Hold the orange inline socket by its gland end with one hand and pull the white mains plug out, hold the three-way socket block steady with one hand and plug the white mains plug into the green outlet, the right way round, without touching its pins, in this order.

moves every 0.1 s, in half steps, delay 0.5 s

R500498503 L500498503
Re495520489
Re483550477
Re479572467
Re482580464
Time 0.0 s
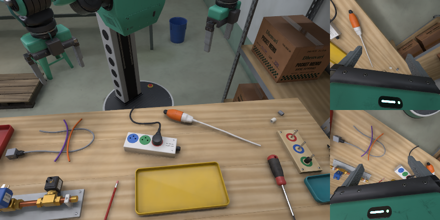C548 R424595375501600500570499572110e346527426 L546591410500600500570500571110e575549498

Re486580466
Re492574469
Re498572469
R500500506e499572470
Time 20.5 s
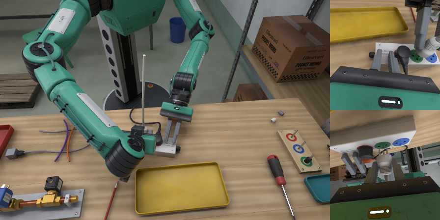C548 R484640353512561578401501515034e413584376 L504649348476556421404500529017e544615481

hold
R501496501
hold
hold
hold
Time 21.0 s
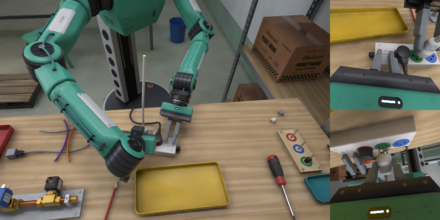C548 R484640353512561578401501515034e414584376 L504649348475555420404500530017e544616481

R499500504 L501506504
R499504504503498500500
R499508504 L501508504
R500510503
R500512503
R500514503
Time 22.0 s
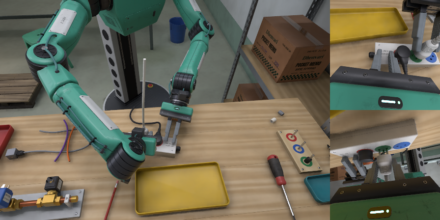C548 R484642353511560579401501514034e415586376 L504649348475555420404500530017e544616481

R500538503
R500544503
R501546504
R501538504
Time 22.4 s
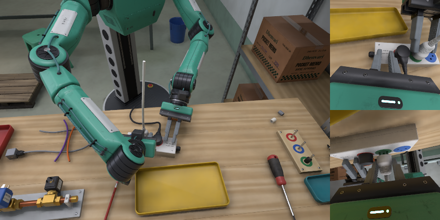C548 R484644353512560579401502514034e416587376 L504649348475555420404500530017e544616481

hold
hold
R500522506
R500514506
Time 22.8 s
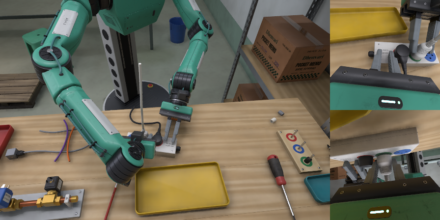C548 R484646353513559580401503514034e417589376 L504649348475555420404500530017e544616481

R501506504
R501498504
R501496504
R501494504
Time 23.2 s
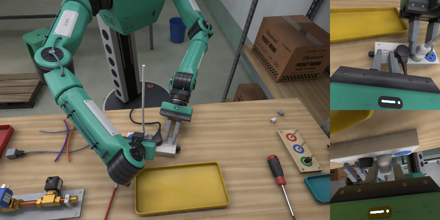C548 R484646353512559580401502514034e418590376 L504649348475555420404500530017e544616481

hold
R501496504e513492499
Re513496499
hold
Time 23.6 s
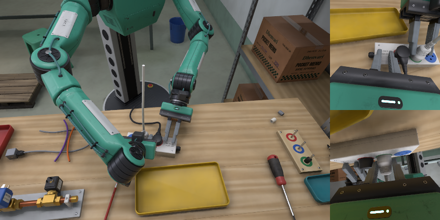C548 R484646353512560579401501514034e416589376 L504649348475555420404500530017e544616481

hold
hold
R499498504500498500510
R496498504500498500507
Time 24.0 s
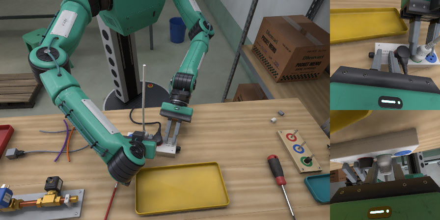C548 R484646353512561579401501514034e416588376 L504649348475555420404500530017e544616481

hold
hold
R496498496
R496498487
R495496477
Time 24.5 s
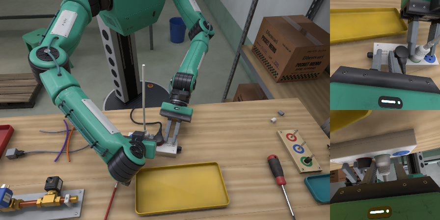C548 R484646353512561579401501514045e416588376 L504649348475555420404500530017e544616481

R495494472
R494484462
R494472456500502500500
R495468466e565482501
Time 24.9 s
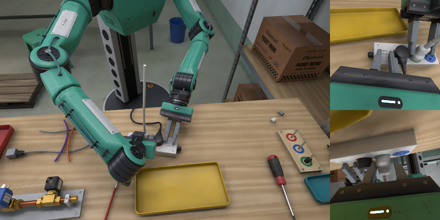C548 R483646352511561579401501513041e416588376 L504649348475555420404500530017e544616481

R496472479e558466502
R497472489e557460504
R497472489497500500500e556470510
R499478493496500499500e542484504
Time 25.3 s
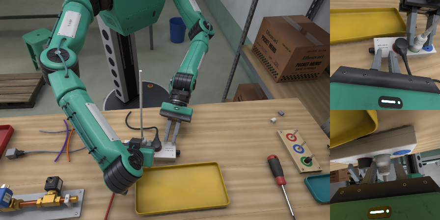C548 R482645345511561579401500513041e422589376 L504649348475555420404500530017e544616481

hold
hold
hold
hold
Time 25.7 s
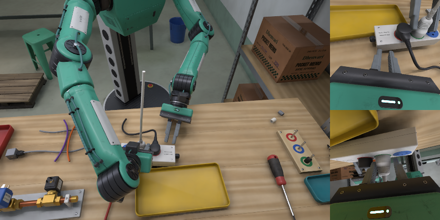C548 R481640340511560579401500514041e432582376 L504650348476556421404500529017e544616481

hold
hold
hold
hold
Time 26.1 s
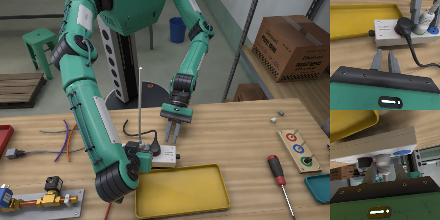C548 R481639338512561578401501514041e436578377 L504650348476556421404500529017e544616481

L501484513
L505468523
L509450533
L511442537
L509446536
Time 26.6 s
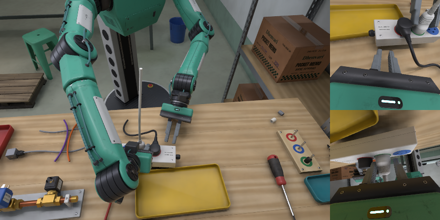C548 R481639338512561578401501514041e436578377 L504650348476556421404500529017e544616481

L507454530
L504466521
L504478516
L501488510
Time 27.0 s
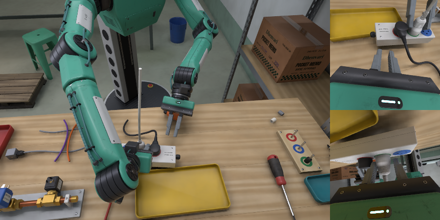C548 R481639338512561578401501514041e435578377 L506643352476556421404500529017e549615483

hold
hold
hold
R500496514500500500460 L487498504500500500540
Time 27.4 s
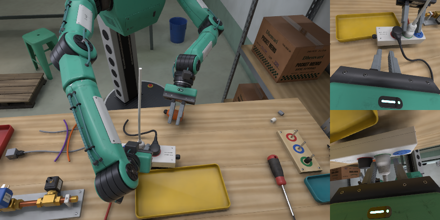C548 R481639338512561578401501514041e435578377 L507635357476556421404500529017e556613487

R502496526501502499500 L473500507500500500540
R505500540501506499500e452486493 L453500509500498500540
R506504550501510499500e439488492 L443502510500494500540
R506510552501510499500e438498496 L439508509499492499540
R506514547500512497500e446506496 L445514509499492499532
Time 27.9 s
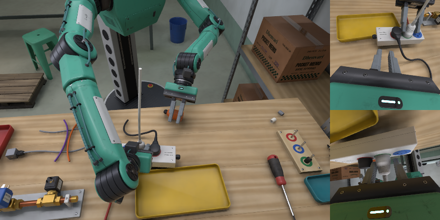C548 R481639338512561578401501514041e435578377 L507634358476556421404500529017e557613487

R506518535500512497500e460516499 L450518509500492500500e475512494
R507516524501510499500e475520500 L460520508500490500500e468518492
R504514516501506499500e490520498 L474518505500492500500
R501510510501504499500e497520500 L487518504e483508497
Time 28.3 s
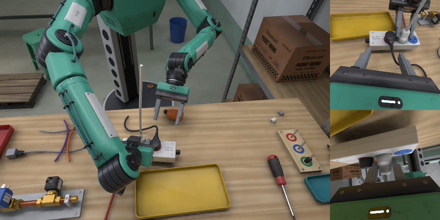C548 R483640345514561578402501518035e425574375 L499635359477556421404500528078e553615485

R500504506 L496510504500498500500e489508500
hold
hold
hold
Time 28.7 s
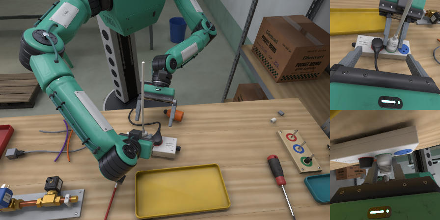C548 R484644353521560577403502525035e415575375 L489639360482556419402500522110e547618484

hold
hold
R500494503
hold
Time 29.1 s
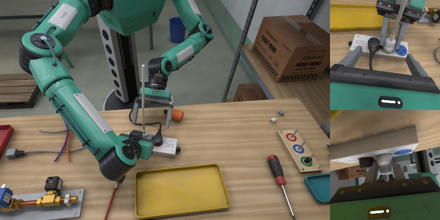C548 R484646353523559577404502527035e413577375 L487642360484556419402500519110e545621484

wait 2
R497494506500500500510 L497498491
R496496504500500500505 L496502479
R496496504 L495508469497498500500
R497496503e500512500 L494514467497496500500e469480477
L495520477e481476480
L499520490500498500500e489486488
L503520500e492500497
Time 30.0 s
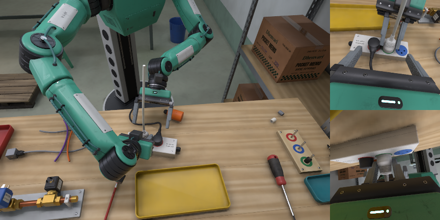C548 R484646354522560577404502527043e413577375 L487642359484556419402500519110e544620483

L500514503
L499512504
L499514504
L501514504
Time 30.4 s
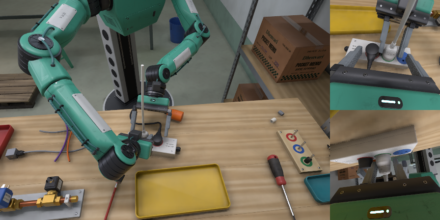C548 R484646354522560577404502527040e412578375 L486645353485555418402500518110e539617479

L501518504
L503520503
hold
R501494501500500497500
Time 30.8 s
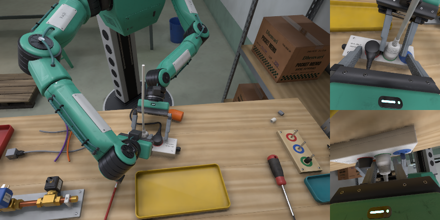C548 R484646354522560577404501527040e412578375 L486649352486556418401500517110e538618479

hold
hold
R497492494501498499500
R496490487501494499500
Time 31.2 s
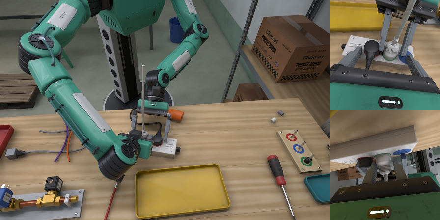C548 R484646354522560577404501527040e412578375 L486649352486554417402500517110e538618480

R496488482500492500500e530516499
R498486480499490499500e533518499
R498486477500492497500e532520502
R496484476500492497500e538512502 L504520507
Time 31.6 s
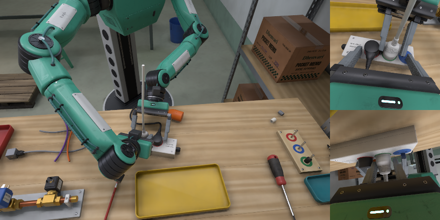C548 R484646354523560577404502527040e412578375 L486649352485554417402500517110e538619480

R496484473
R496490479
R496492479500498500500
R495490480
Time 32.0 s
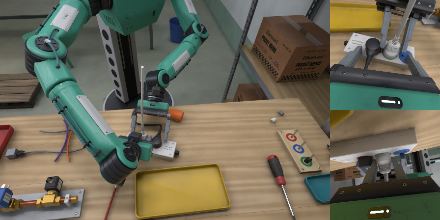C548 R483645351517560578402501521039e416580375 L485649352485553417402500517110e538618480

R499494490
hold
hold
hold
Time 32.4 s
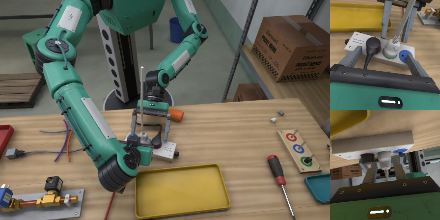C548 R482643346515560579402502517040e422582375 L486649352486553417401500517110e537619480

hold
R499500501
hold
hold
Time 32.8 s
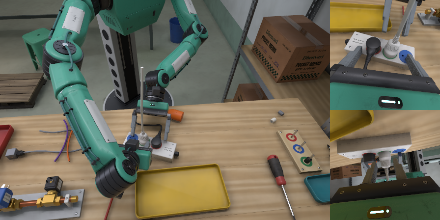C548 R482642343515560579401502517040e426583376 L486649352486553417401500517110e537619480

hold
R497490500500504500500 L504504510
R493482496500508500500 L505488514
R487470493500512500500 L507460519
R483460494500516500500 L507434527
R482456493500518500500 L508430537
R483458491500518500500 L509438541
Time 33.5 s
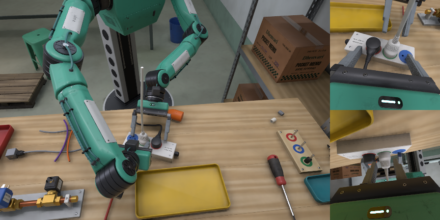C548 R481642343515560579401502516040e426583376 L486649352486553417401500517110e537619480

R486466491500514500500 L511450537
R489472494500510500500 L509460533
R492480497500508500500 L507470524
R494486500499506499500 L504480516
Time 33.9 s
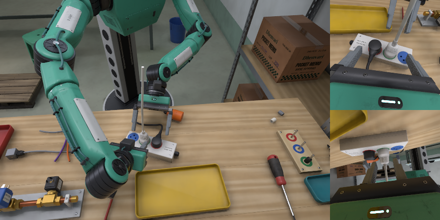C548 R480638341519559578403502523040e420580375 L487644354486555418401500517110e542616481

R497492503 L501490510
hold
hold
hold
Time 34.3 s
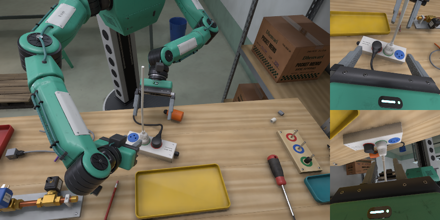C548 R477631338528559575406502534040e413577375 L489632362486556418401500517110e550614483

hold
hold
hold
hold
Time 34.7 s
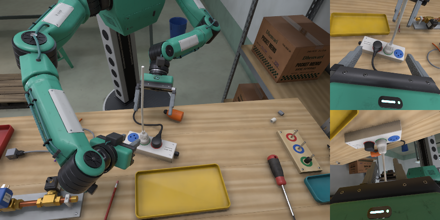C548 R476629338531560574407503537040e410576375 L489629364486556418401500517110e552613484

hold
hold
hold
hold
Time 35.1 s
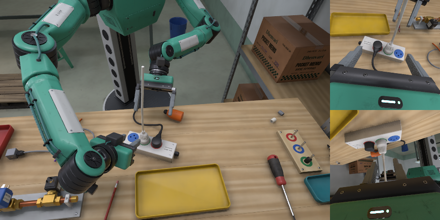C548 R476629338531560574407503537040e411576375 L490629364486556418401500517110e551613484

hold
hold
hold
hold
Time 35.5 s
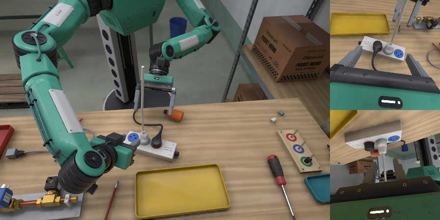C548 R476629338531560574407503537040e411576375 L489629364486556418401500517110e551613484

done
